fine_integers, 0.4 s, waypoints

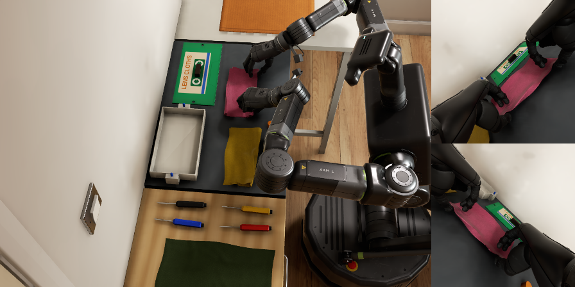R 503 -287 22, 24 6 -97, 94 22 24, 18, tips 15 29 124, 24 61 127, 7 62 125, -10 41 62, -21 39 57. L 509 -127 22, 23 -7 -97, -93 28 -24, 19, tips 15 -29 124, 24 -62 126, 6 -64 125, -10 -41 62, -22 -40 57. Base. Camera 463 919 1399, 9 -54 -84, -99 -11 -4
50317,-28744,2233,18464,23361,2892,1756,1530,2892,12430,2402,6102,12664,741,6194,12509,-997,4065,6188,-2123,3925,5691,50877,-12733,2185,-17788,23877,-2903,1895,1513,-2914,12388,2443,-6216,12612,636,-6402,12501,-964,-4104,6222,-2163,-4007,5651,0,0,0

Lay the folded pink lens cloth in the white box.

47676,-28757,2185,18797,23760,2145,2894,1514,2483,12460,2424,6879,12591,597,6874,12570,-994,4067,6497,-2131,3920,5934,48089,-12675,2211,-18114,24286,-2166,2879,1513,-2469,12386,2343,-6816,12512,650,-6846,12560,-961,-4099,6569,-2072,-3888,5897,-4,-9,-1
